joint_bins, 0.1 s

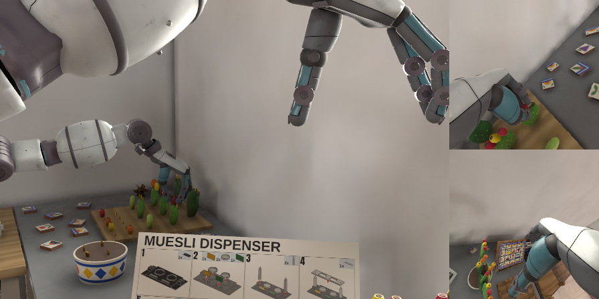R joints 71 69 -32 92 47 -91 42, 697 -651 560, 8 -6 -99, 80 -59 10, 119, tips 21 -14 152, 30 130 154, 6 130 155. L joints 37 37 -13 80 42 -65 -8, 768 453 120, -1 5 -100, -98 19 1, 10, tips 21 -40 154, 34 -70 155, 9 -73 156. Torso joints 558. Camera 363 -1115 629, 34 92 -21, 94 -35 1

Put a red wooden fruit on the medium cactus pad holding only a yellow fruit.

128 128 128 128 128 128 128 255 128 128 128 128 128 128 128 128 128 128 128 128 128 128 128 128 26 128 129 128 128 127 128 128 128 128 128
